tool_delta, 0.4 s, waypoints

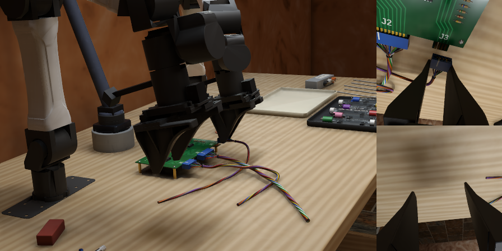R -52 291 853, 18 98 -10, 45 1 89, 64. L 61 352 1177, 20 98 -7, 44 -2 90, 24. Camera 400, -1 27 96, 100 5 0

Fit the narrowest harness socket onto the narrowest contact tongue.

R500500500 L493495502502496498490
